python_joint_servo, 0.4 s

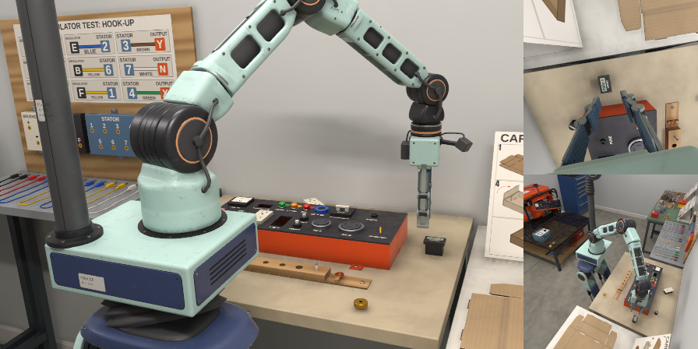R joints 19 50 -23 84 22 51 36, 507 -315 98, -1 0 -100, -99 -11 1, 46. Torso joints 417. Base. Camera -700 -516 560, 86 43 -28, 43 -90 -6
arm.servo_j([0.324, 0.880, -0.396, 1.462, 0.389, 0.888, 0.623])
arm.gripper.move(0.046)
torso.move(0.417)
base.move(0.000, 0.000, 0.000)

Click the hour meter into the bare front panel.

arm.servo_j([0.360, 0.957, -0.404, 1.376, 0.427, 0.893, 0.692])
